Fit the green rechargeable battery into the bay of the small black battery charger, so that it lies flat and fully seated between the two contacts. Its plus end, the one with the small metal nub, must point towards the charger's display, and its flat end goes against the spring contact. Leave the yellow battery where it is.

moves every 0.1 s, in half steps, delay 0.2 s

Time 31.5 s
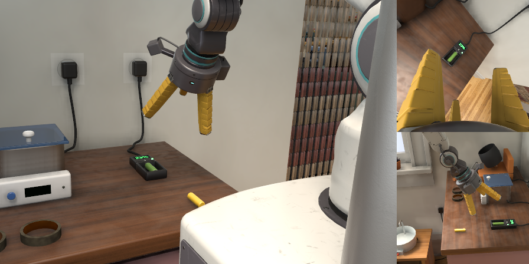C515 R490550463475584547509453588101e524444401

hold
hold
hold
hold
hold
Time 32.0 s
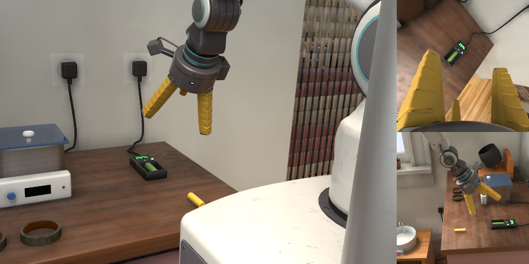C515 R490550463475584547509453588101e524444401

hold
hold
hold
hold
hold
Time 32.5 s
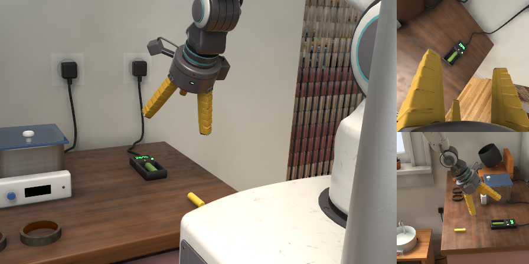C515 R490550463475584547509453588101e524444401

done
